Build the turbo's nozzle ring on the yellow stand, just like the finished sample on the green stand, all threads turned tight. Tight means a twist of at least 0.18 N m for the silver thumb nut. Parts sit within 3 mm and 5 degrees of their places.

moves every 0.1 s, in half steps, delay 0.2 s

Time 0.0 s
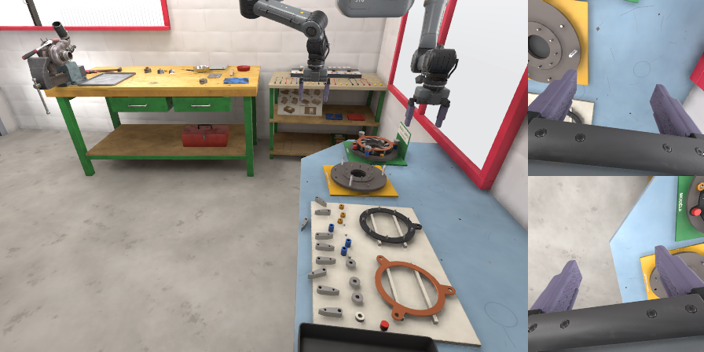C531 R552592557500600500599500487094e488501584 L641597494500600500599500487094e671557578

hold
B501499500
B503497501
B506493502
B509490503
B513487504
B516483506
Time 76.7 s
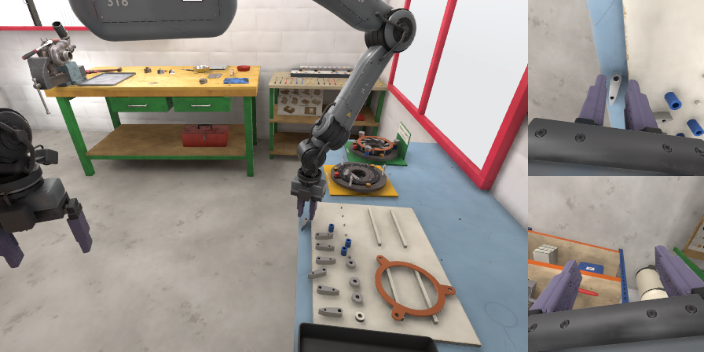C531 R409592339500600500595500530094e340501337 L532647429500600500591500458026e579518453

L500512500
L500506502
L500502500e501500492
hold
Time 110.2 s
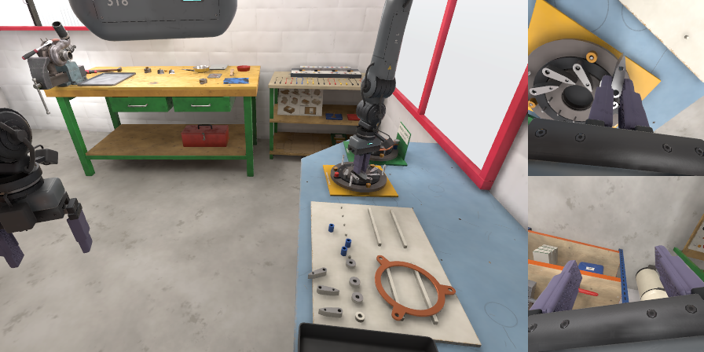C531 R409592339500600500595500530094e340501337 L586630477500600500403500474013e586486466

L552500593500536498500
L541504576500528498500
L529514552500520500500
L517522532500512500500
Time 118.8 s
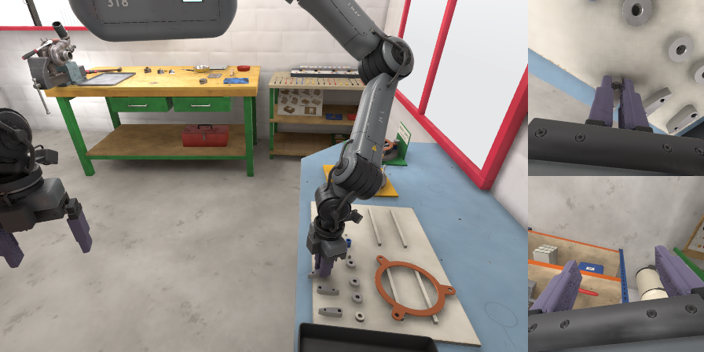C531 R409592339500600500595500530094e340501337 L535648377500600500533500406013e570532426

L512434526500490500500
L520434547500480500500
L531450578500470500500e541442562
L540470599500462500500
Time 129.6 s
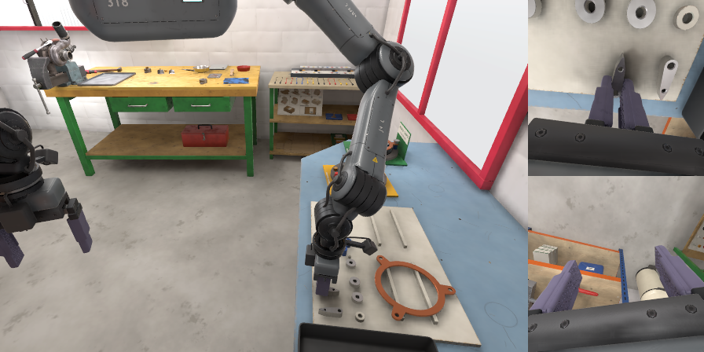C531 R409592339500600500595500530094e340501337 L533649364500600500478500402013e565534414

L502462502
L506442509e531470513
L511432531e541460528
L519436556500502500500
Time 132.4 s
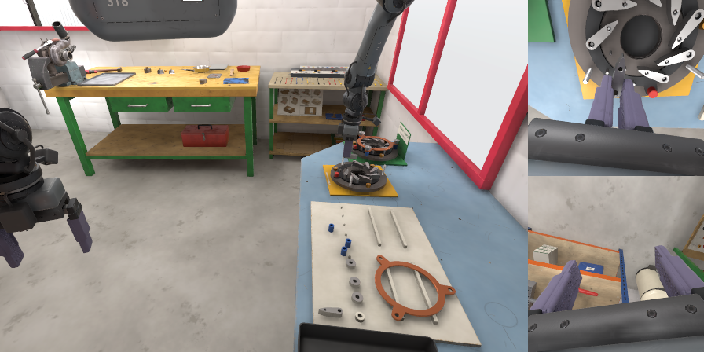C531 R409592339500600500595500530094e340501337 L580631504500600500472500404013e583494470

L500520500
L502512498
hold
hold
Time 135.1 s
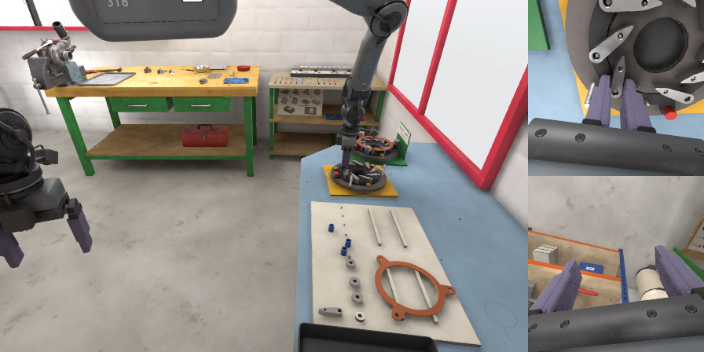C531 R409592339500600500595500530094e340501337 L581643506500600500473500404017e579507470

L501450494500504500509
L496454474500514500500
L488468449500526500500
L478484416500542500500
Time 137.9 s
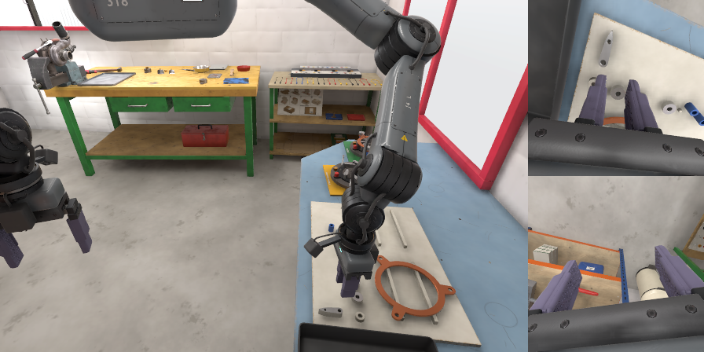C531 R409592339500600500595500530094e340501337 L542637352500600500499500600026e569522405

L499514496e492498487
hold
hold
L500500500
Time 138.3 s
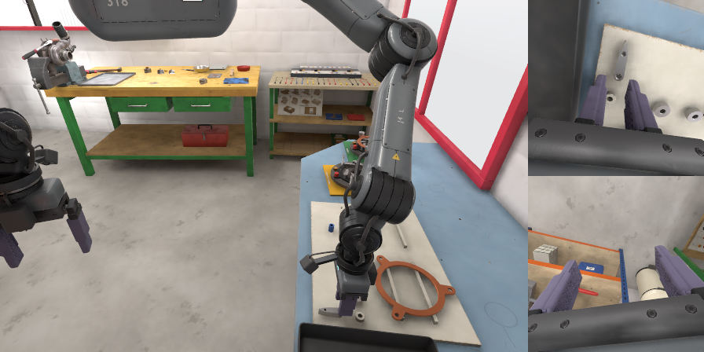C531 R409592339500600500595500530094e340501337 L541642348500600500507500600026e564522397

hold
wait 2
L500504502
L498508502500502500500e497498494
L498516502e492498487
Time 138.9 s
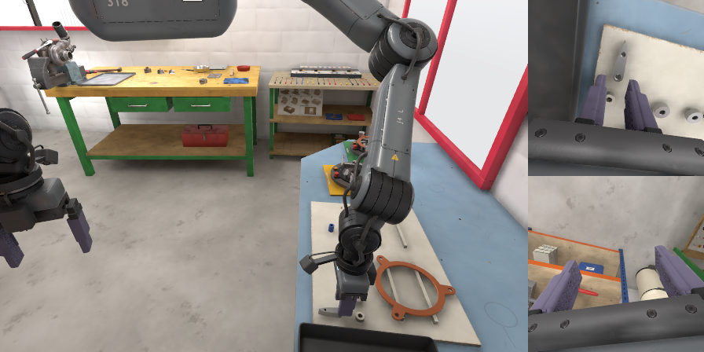C531 R409592339500600500595500530094e340501337 L541643348500600500507500600026e564522397

L498520500e490502489
L500522502e489506492
L500520502e488504490
L500514500e492500491
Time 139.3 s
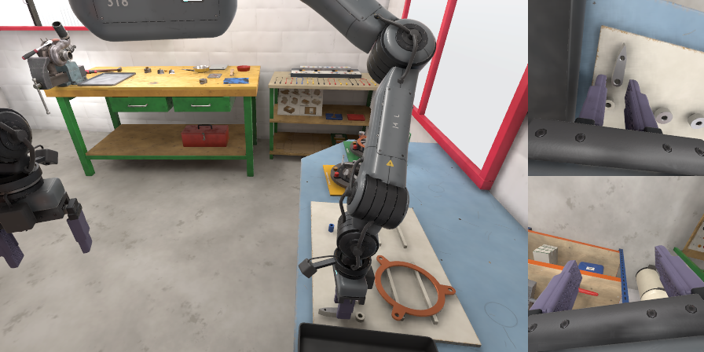C531 R409592339500600500595500530094e340501337 L541646348500600500508500600026e563522395

L500508500e495498493
Le497496496
hold
hold
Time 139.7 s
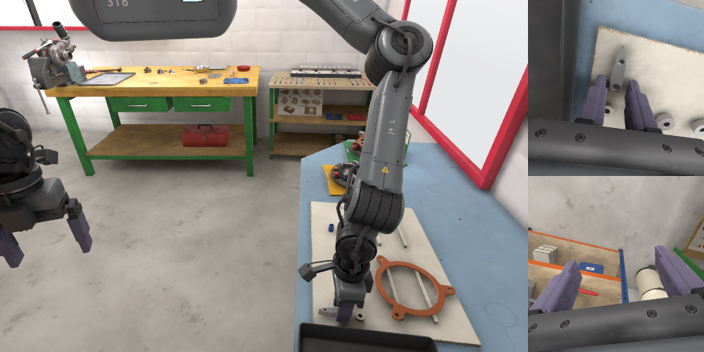C531 R409592339500600500595500530094e340501337 L541649349500600500508500600026e561523393

L500500500500500500474
hold
hold
hold
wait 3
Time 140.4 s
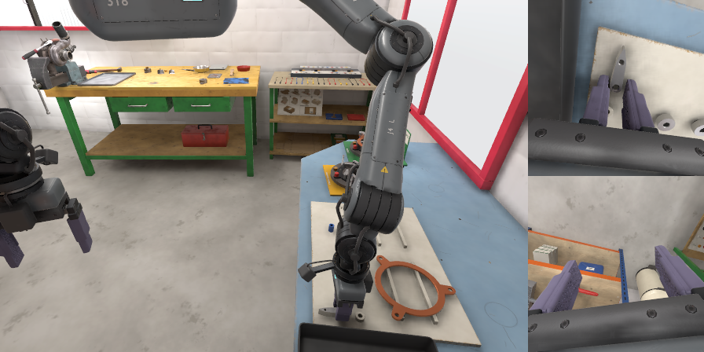C531 R409592339500600500595500530094e340501337 L541649349500600500508500600014e561523393

hold
L500492500
L500482500e512482496
L502462502500498500500e524466496
L503444508500494502500e536458508
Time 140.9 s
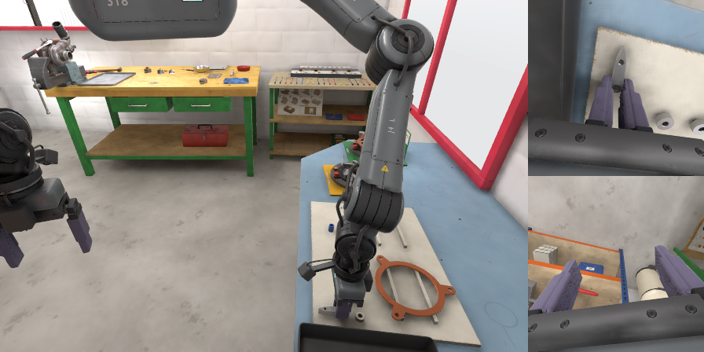C531 R409592339500600500595500530094e340501337 L541648349500600500508500600013e561522393

L509434531500478502500
L512434559500460500500
L519452590500438500500
L522472610500420500500
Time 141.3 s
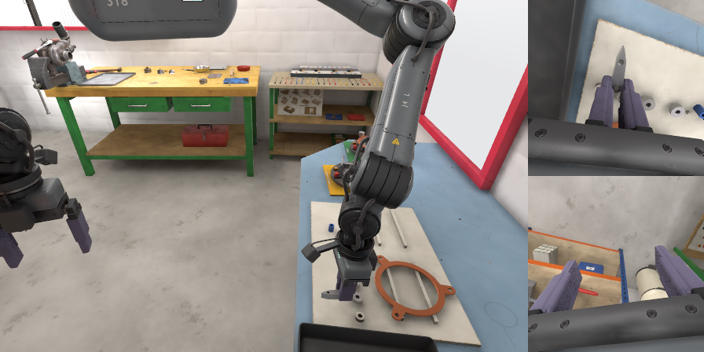C531 R409592339500600500595500530094e340501337 L542635353500600500496500600013e569514396

L526488623502412500500
L527498627500410502500
L527502629500410502500
L527502631500408500500
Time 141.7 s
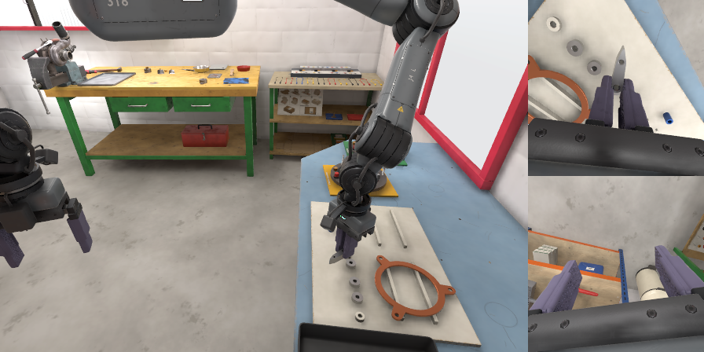C531 R409592339500600500595500530094e340501337 L547630378500600500439500580013e581509417

L527500627500408500500
L527500627500408500500
L529500627500408500500
L527500629500410500500
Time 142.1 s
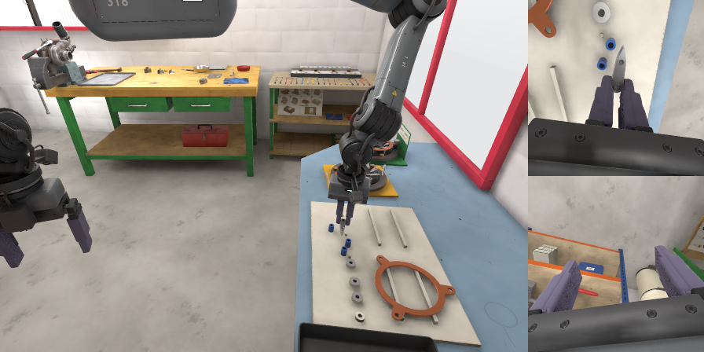C531 R409592339500600500595500530094e340501337 L553630407500600500402500521013e587503441

L527500629500410500500
L527500627500408500500
L529500627500408500500
L529500627500408500500
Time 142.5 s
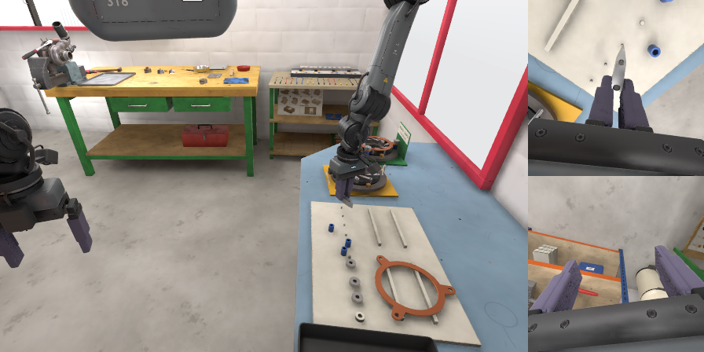C531 R409592339500600500595500530094e340501337 L559630435500600500412500453013e587493457

L527500629500410500500
L527500629500410500500
L526500625500410500500
L525500619500414498500
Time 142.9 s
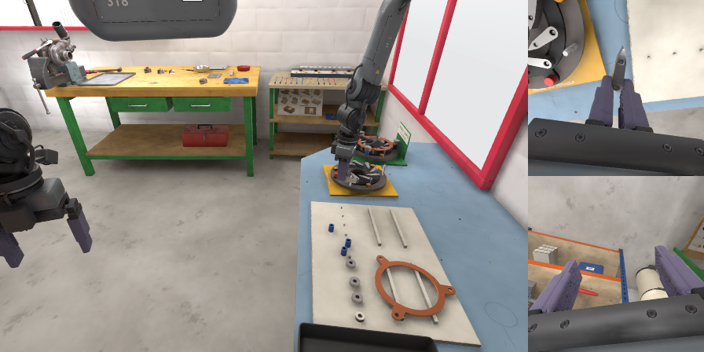C531 R409592339500600500595500530094e340501337 L566630464500600500463500407013e586487464

L521500604500424498500
L516504585500438500500
L514512559500458500500
L507522533500474500500
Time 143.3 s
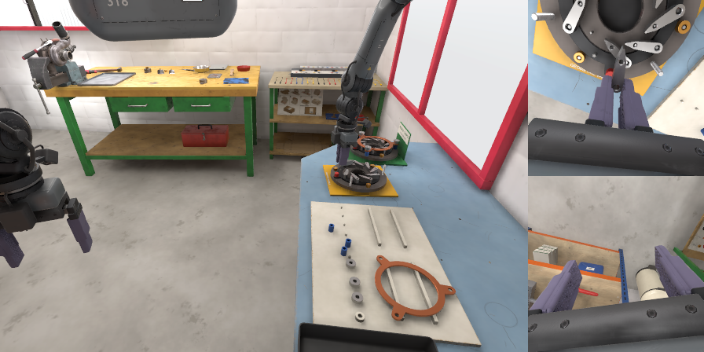C531 R409592339500600500595500530094e340501337 L571630489500600500524500403013e585489466

L503526516502486500500
L501526506
L500520500
L500512500
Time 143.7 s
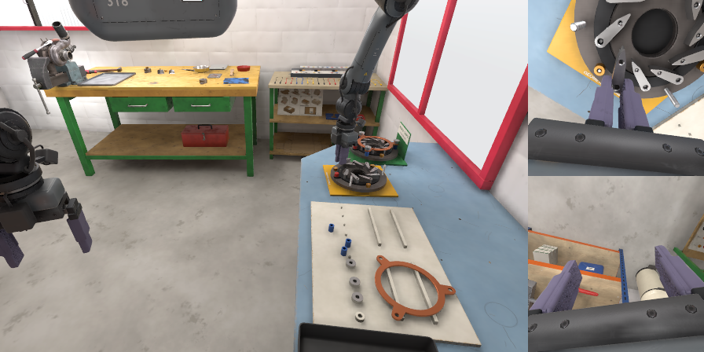C531 R409592339500600500595500530094e340501337 L572635496500600500541500409013e584495467

hold
hold
hold
L500500500
L500502500500502500500
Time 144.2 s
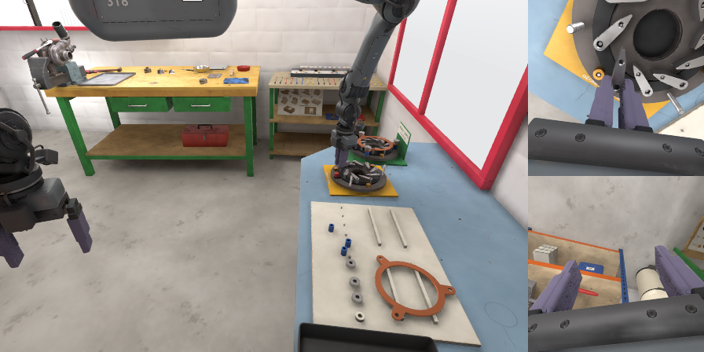C531 R409592339500600500595500530094e340501337 L573637496500600500541500409013e583499466

L502508500500504500500
L502512500500504500500
L500516500
L500516500500502500500
L500514500
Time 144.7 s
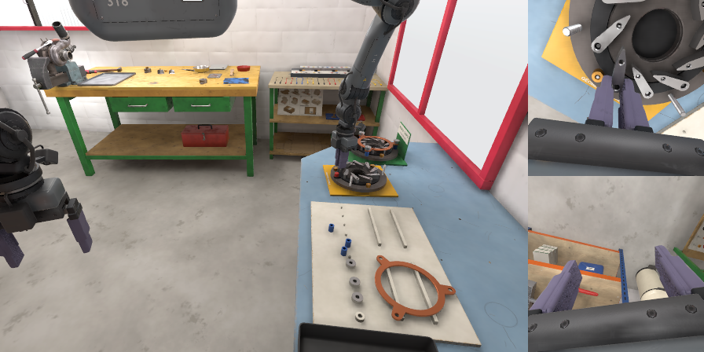C531 R409592339500600500595500530094e340501337 L573639496500600500539500408013e583500466

L500512500
L500510500
Le500508490
hold
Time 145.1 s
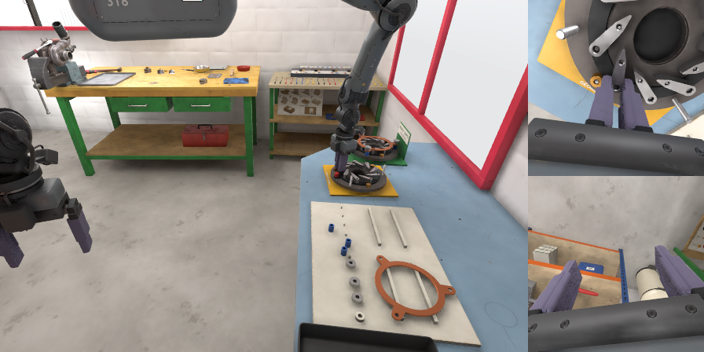C531 R409592339500600500595500530094e340501337 L573642496500600500538500408013e582504466

hold
hold
L500502500500500500510
L500502500500500500504
hold
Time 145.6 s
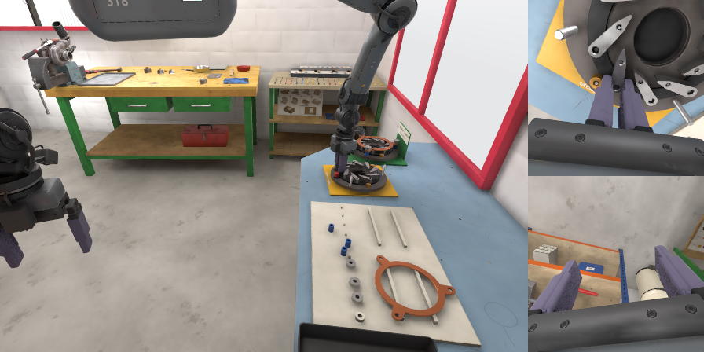C531 R409592339500600500595500530094e340501337 L573643496500600500538500408013e582505465

hold
L500500498
hold
hold
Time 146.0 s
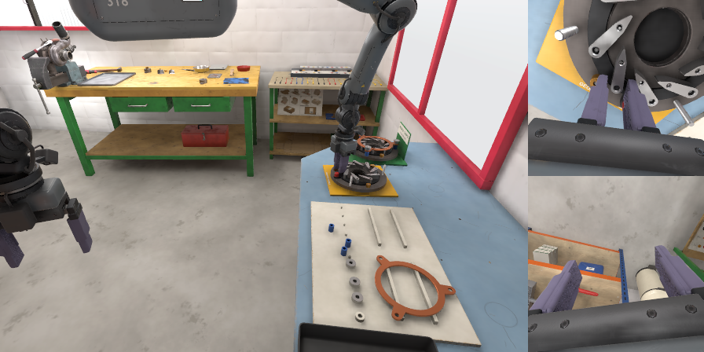C531 R409592339500600500595500530094e340501337 L573643496500600500538500408023e582505465

hold
hold
L500494500
L500486500
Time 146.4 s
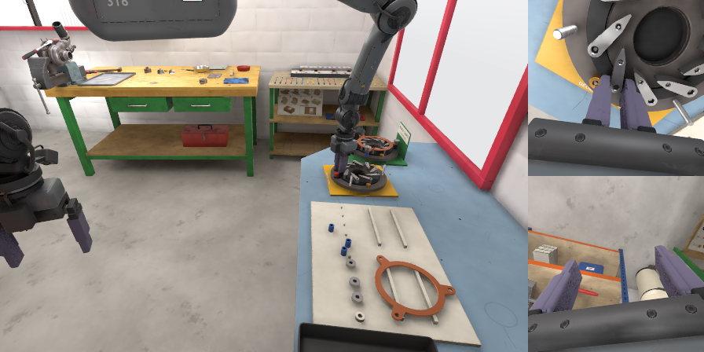C531 R409592339500600500595500530094e340501337 L573643496500600500538500408017e582505465

L500468500
L499454496
L495454483
L488464461498500500511
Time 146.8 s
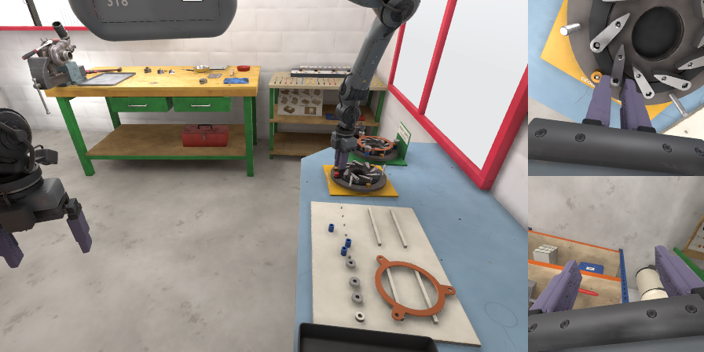C531 R409592339500600500595500530094e340501337 L573638495500600500538500408017e583501465

L481480432
L473494407
L468500390
L465500382
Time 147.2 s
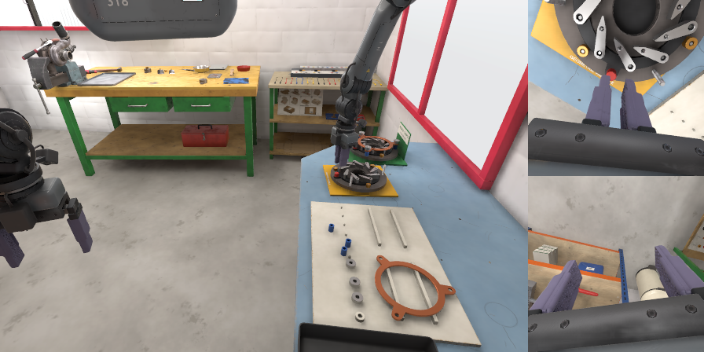C531 R409592339500600500595500530094e340501337 L569631484500600500538500408017e585490466

L464500380
L464500380502498500500
L464502380
L464504380
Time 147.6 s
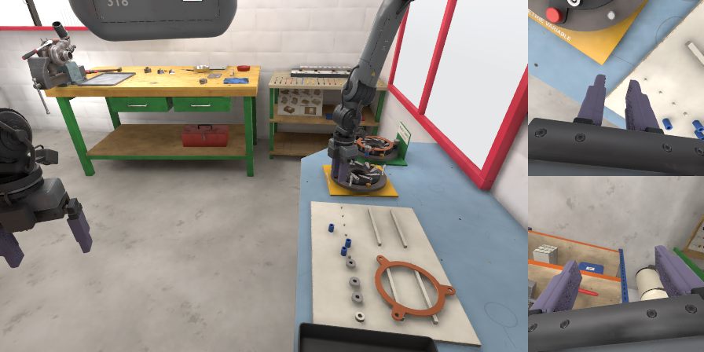C531 R409592339500600500595500530094e340501337 L562631458500600500538500408028e586489464

L465514384
L468526392
L473532409
L478532429e492550451
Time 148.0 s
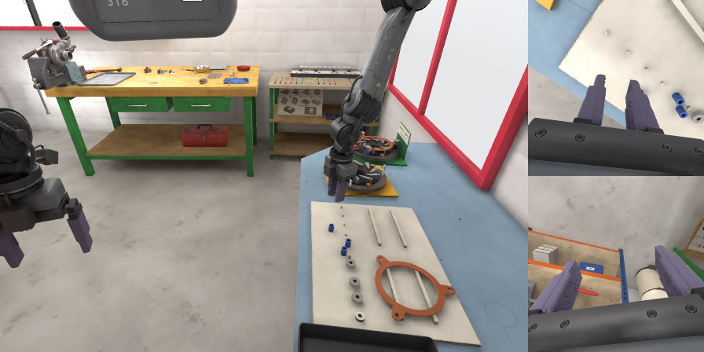C531 R409592339500600500595500530094e340501337 L554633432500600500539500408028e587496457

L486526452e494534461
L494520473
L498512490
L500506498
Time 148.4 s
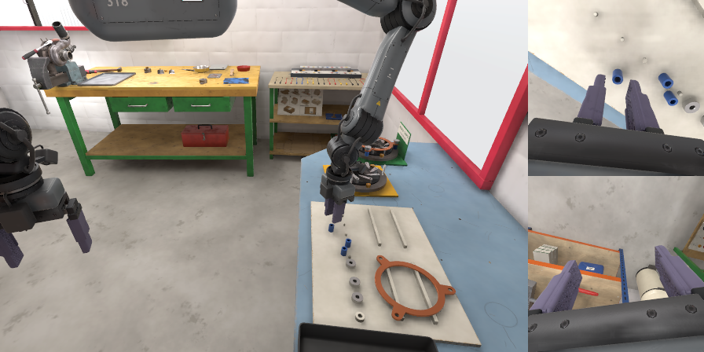C531 R409592339500600500595500530094e340501337 L549640418500600500539500408028e585507447

hold
hold
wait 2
L500504502
L500508502
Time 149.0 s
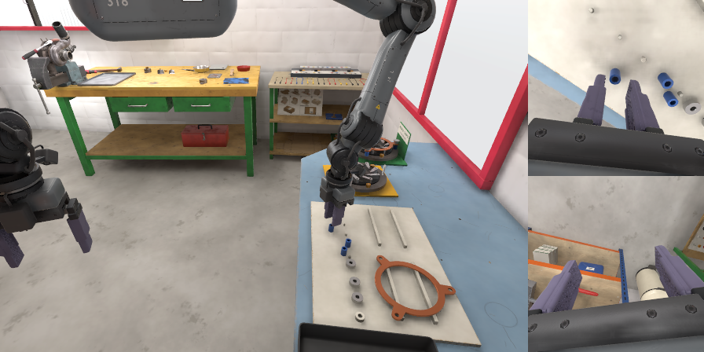C531 R409592339500600500595500530094e340501337 L549641417500600500539500408028e584509446

L498516502
L500524502
L500526502
L500522500
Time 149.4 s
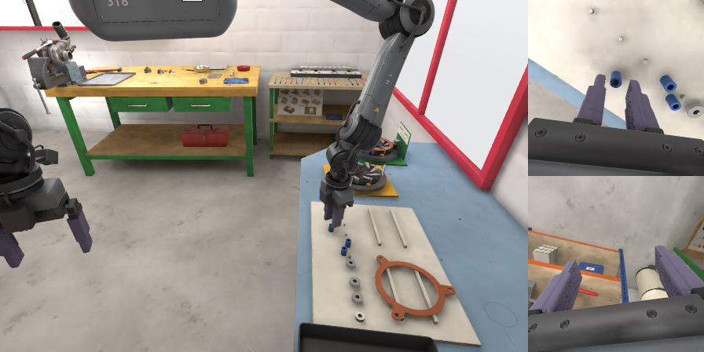C531 R409592339500600500595500530094e340501337 L549644418500600500539500408028e584510445

L500514500
L500508500
hold
hold
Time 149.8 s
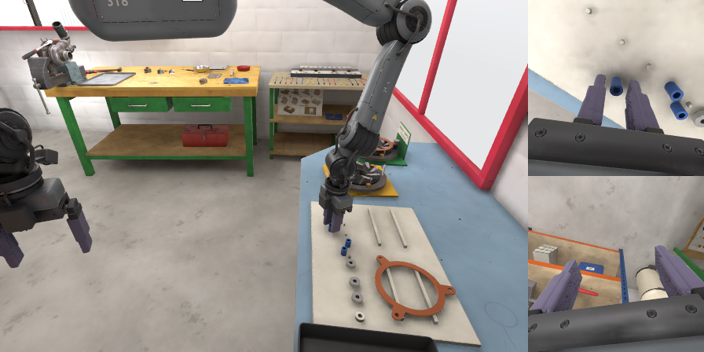C531 R409592339500600500595500530094e340501337 L549648418500600500539500408028e583513444

L500500500500500500472
hold
hold
hold
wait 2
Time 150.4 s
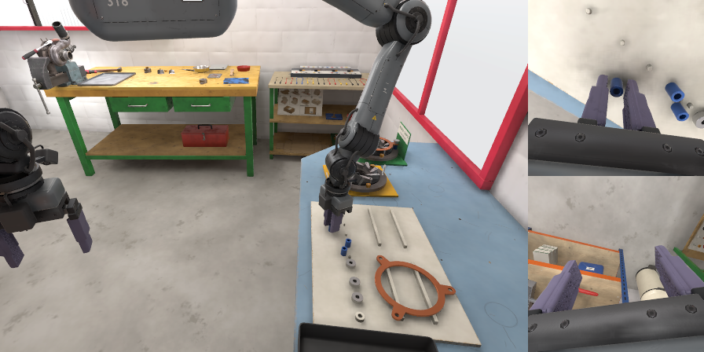C531 R409592339500600500595500530094e340501337 L549648418500600500539500408016e582514444

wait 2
L500494500
L500484500
L500464502
L501446508
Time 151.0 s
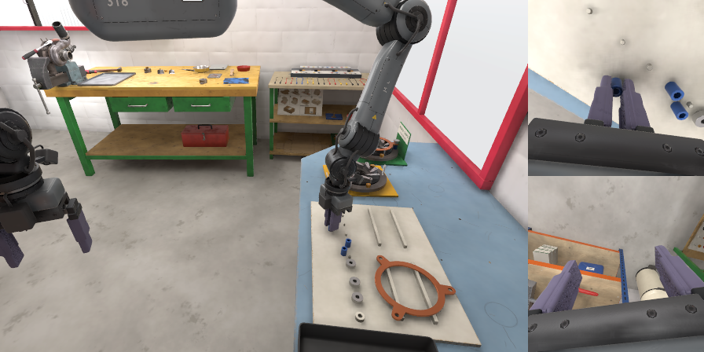C531 R409592339500600500595500530094e340501337 L549647418500600500539500408015e582513444

L510436527500494500500
L516436548500486500500
L525450579500480500500
L531470602500474500500
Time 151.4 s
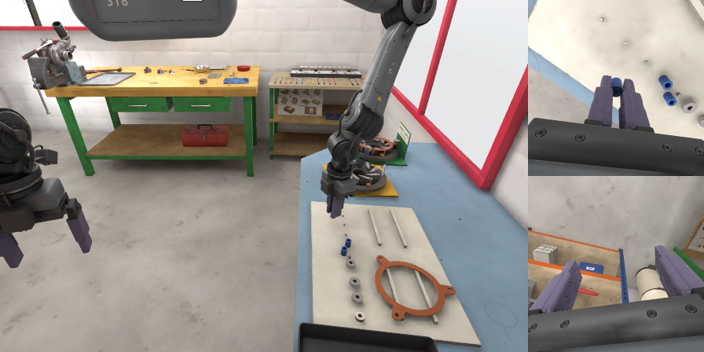C531 R409592339500600500595500530094e340501337 L551635422500600500542500409015e586505449

L535486616498470502500
L538496620498468500500
L540498621500468500500
L538500621500470500500
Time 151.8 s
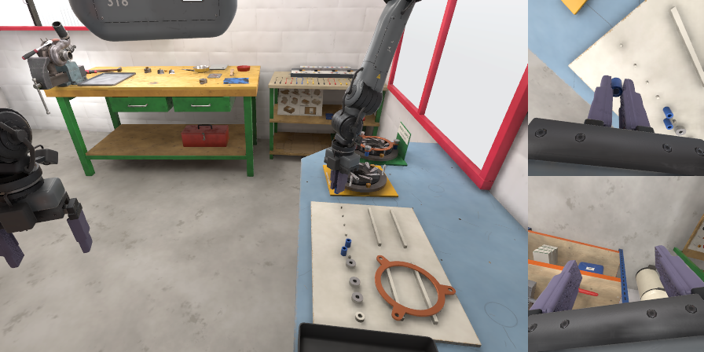C531 R409592339500600500595500530094e340501337 L558629445500600500560500420015e587491461

L538500623500470500500
L538500621500468500500
L540500621500468500500
L538502620500470500500
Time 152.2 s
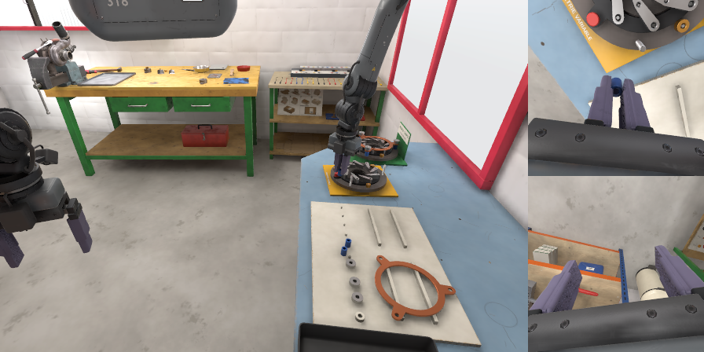C531 R409592339500600500595500530094e340501337 L567629472500600500577500436015e586486466

L535504618500470498500
L534506610500472498500
L530504594500476500500
L522504573500480500500
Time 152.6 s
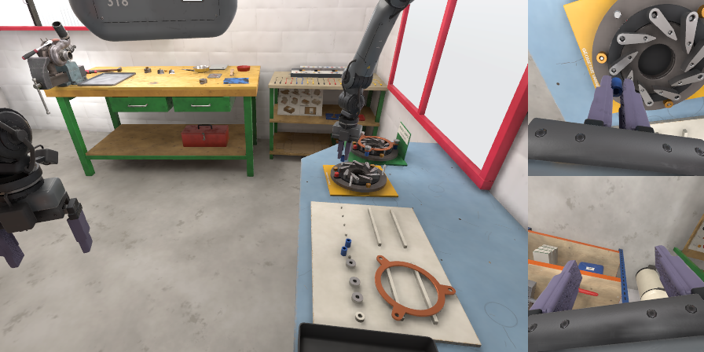C531 R409592339500600500595500530094e340501337 L575629498500600500590500456015e585490467

L514502550502486500500
L508502527502492500500
L506500511
hold
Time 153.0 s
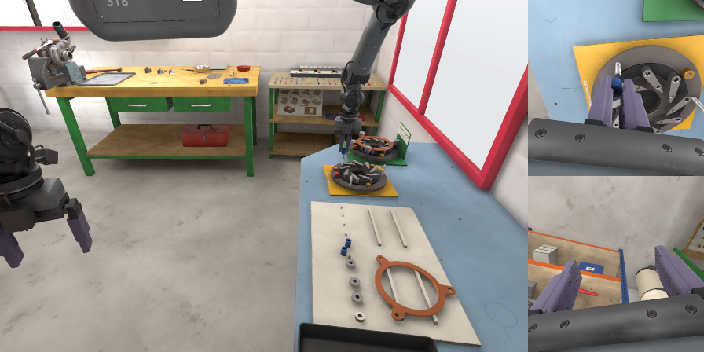C531 R409592339500600500595500530094e340501337 L579630513500600500595500469015e582498470

hold
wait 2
L500504500
L500506500
L500510500
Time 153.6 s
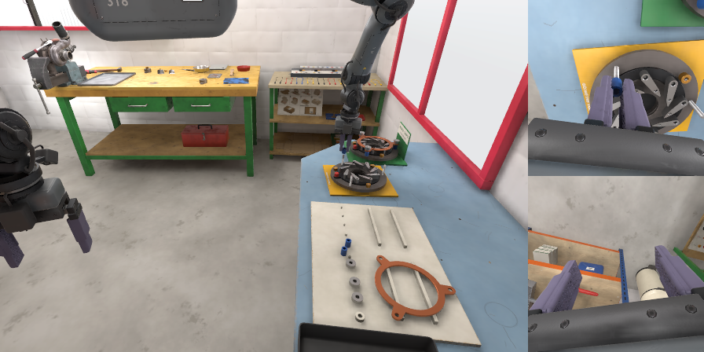C531 R409592339500600500595500530094e340501337 L580630514500600500595500469015e582499470

L502516500
L502518500
L500518500
L500520502
